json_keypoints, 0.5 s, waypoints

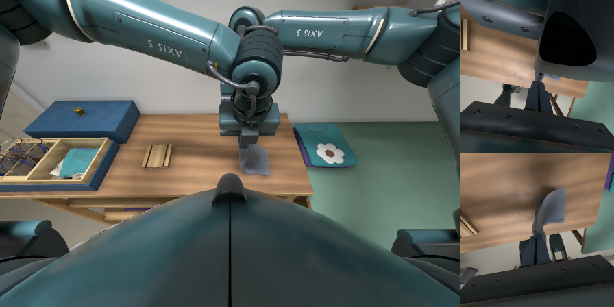R 420 -33 174, -21 0 -98, 1 -100 0, 2. L 353 -35 175, 21 0 -98, 1 -100 0, 2. Base. Head 0 54. Camera 102 0 475, 59 0 -81, 0 -100 0
{"right": {"points": [445.8, -33.7, 291.6, 420.1, -22.4, 174.4, 420.3, -44.5, 174.4]}, "left": {"points": [328.0, -35.3, 292.9, 352.8, -46.2, 175.5, 352.5, -24.6, 175.5]}, "base": [0.0, 0.0, 0.000], "head": [-0.001, 0.942]}

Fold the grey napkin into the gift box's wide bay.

{"right": {"points": [446.6, -70.9, 339.7, 420.5, -62.1, 222.5, 420.7, -82.1, 222.6]}, "left": {"points": [328.7, -74.0, 341.2, 352.7, -83.4, 223.5, 352.5, -63.4, 223.6]}, "base": [0.0, -0.1, 0.000], "head": [-0.008, 0.933]}
